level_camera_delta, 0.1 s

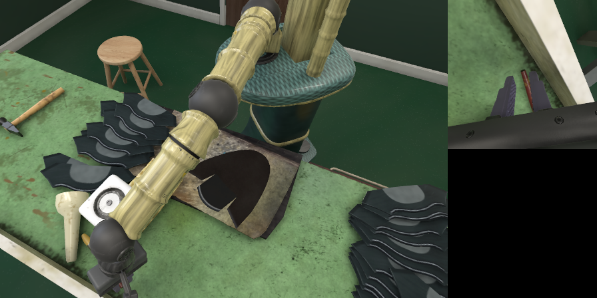R -243 691 72, -20 96 -20, -69 -28 -66, 21. Camera 758, 0 84 55, 100 0 0

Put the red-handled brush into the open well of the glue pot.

R490510506502496500500
